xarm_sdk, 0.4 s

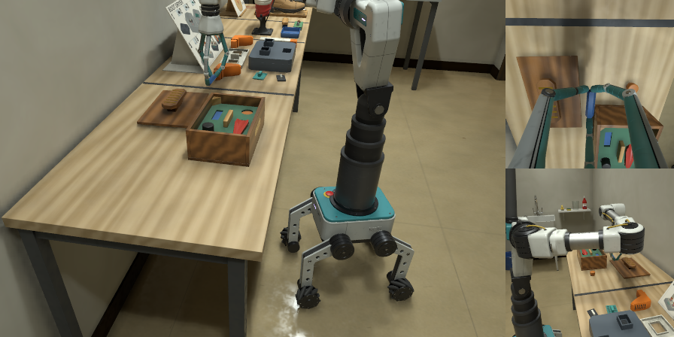R 559 -105 118, 0 0 -100, -70 71 0, 46, tips 0 -9 200, 8 5 199, -62 35 199. Base. Camera 580 1267 633, -10 -83 -55, -99 11 2
arm.set_servo_cartesian([558.7, -105.0, 118.3, -179.8, -0.1, -135.4])
arm.set_gripper_position(224)
arm.move_thumb(0.0, -8.8, 200.0)
arm.move_index(7.5, 4.5, 199.4)
arm.move_middle(-61.8, 34.7, 198.6)
base.move(0.0, 0.0, 0.0)

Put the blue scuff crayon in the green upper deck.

arm.set_servo_cartesian([546.8, 8.0, 130.9, -179.9, 0.0, -136.1])
arm.set_gripper_position(154)
arm.move_thumb(0.0, -8.6, 200.0)
arm.move_index(3.4, 5.6, 197.8)
arm.move_middle(-56.6, 32.0, 199.3)
base.move(0.0, -0.1, 0.0)
